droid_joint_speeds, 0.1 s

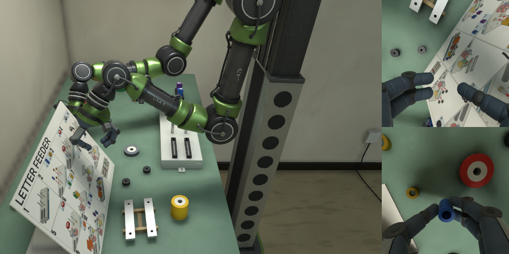R joints -21 22 72 35 -74 116, 585 33 54, 1 0 -100, -16 -99 0, 13, tips 0 -17 145, 12 14 147, -12 13 147. L joints 0 -1 124 -19 -87 -155, 482 259 176, 0 0 -100, 86 51 0, 31, tips 0 25 129, 12 -24 131, -12 -24 131. Torso joints 681. Base. Camera 324 1027 773, -13 -82 -55, -99 9 9

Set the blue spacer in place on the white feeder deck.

[-0.10, -0.52, 0.94, 0.03, -0.52, 0.03, 1.00, 0.000, 0.000, 0.000, 0.000, 0.000, 0.000, 0.000, 0.000, 0.000, 0.00, 0.01, -0.01, 0.00, 0.00, 0.00, 0.75, 0.000, 0.000, 0.000, 0.000, 0.000, 0.000, 0.000, 0.000, 0.000, 0.000, 0.000, 0.000, 0.00]
